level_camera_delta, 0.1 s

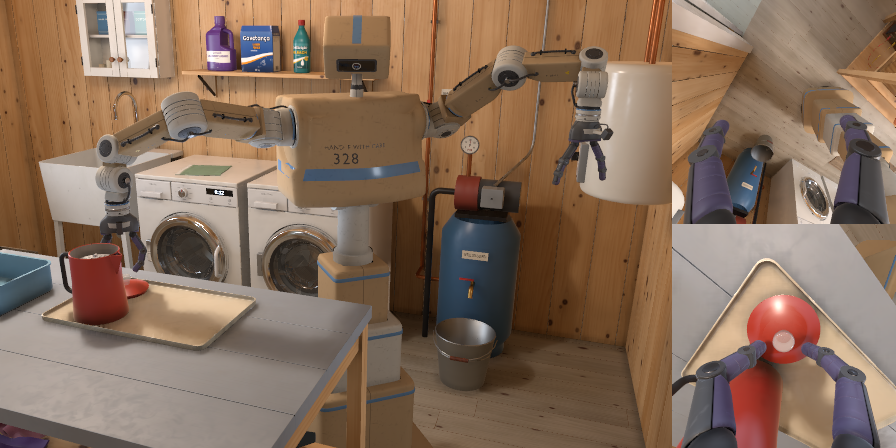R -543 579 1460, 0 100 0, 94 0 35, 41, tips 0 -29 146, 0 28 146. L 635 353 1542, 0 100 0, -94 0 -35, 126, tips 0 75 146, 0 -74 147. Camera 649, 0 30 95, 100 -1 0

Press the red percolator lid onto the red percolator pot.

R501521499500500500494t500505500i500495500 L500500500500500500500
